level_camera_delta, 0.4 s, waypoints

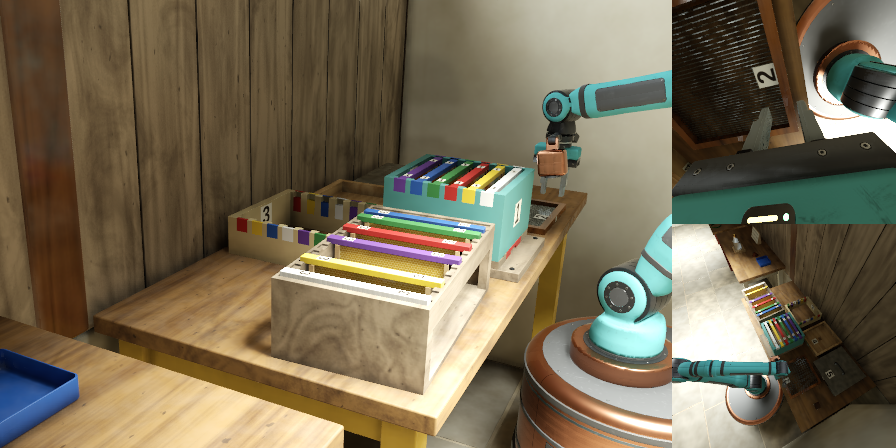R 588 514 1846, -1 100 -1, 88 0 -47, 36. Camera 609, 1 32 95, 100 -3 0

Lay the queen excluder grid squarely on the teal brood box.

R519546527501500499500
